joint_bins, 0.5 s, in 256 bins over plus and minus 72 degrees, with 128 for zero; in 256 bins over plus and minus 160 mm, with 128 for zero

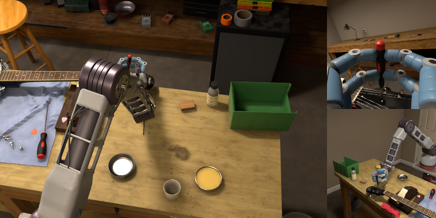R joints 12 48 111 -40 -77 114, 983 7 176, 89 45 6, 46 -87 -18, 9, tips 20 -14 130, 18 12 130, -18 9 131, -18 -11 131. Torso joints 466. Base. Camera 4 -371 1194, 60 15 -79, 21 -98 -2

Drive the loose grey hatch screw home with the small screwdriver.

101 119 138 216 144 98 0 128 128 128 128 128 128 128 128 128 128 128 128 128 128 128 128
